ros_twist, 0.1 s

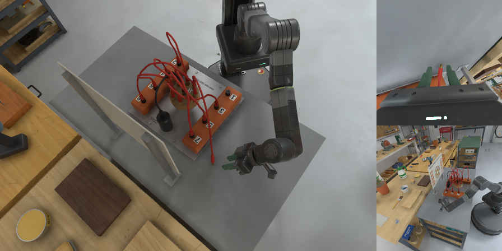R 711 -263 48, -17 -62 -77, 74 -60 31, 36. Base. Camera 970 -370 981, -43 -2 -90, 17 98 -10

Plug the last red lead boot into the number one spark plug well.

twist: {linear: {x: -0.028, y: -0.055, z: -0.021}, angular: {x: -0.31, y: -0.18, z: -0.35}}
gripper: {position: 0.036}
cmd_vel: {linear: {x: 0.000, y: 0.000}, angular: {z: 0.00}}
